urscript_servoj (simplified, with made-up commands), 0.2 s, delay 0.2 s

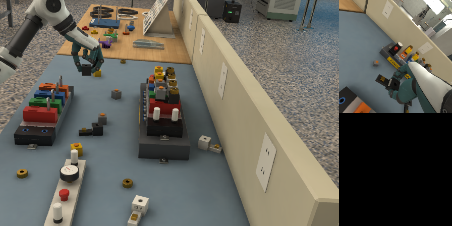R joints 38 21 104 3 -105 26, 539 -390 146, 0 0 -100, 86 -52 0, 24, tips 15 26 124, 23 65 126, 6 65 125, -10 43 55, -22 42 51. Torso joints 319. Base. Camera -91 -1367 564, 66 62 -44, 71 -69 10
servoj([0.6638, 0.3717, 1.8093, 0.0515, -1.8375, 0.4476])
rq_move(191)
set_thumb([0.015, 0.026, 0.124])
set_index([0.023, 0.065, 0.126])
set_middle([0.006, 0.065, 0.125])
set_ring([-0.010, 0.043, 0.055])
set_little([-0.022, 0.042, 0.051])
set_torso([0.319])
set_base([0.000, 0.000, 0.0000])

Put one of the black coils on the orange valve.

servoj([0.5405, 0.6185, 1.9783, 0.6225, -1.7401, 0.2276])
rq_move(230)
set_thumb([0.018, 0.054, 0.114])
set_index([0.021, 0.048, 0.120])
set_middle([0.005, 0.052, 0.119])
set_ring([-0.011, 0.044, 0.055])
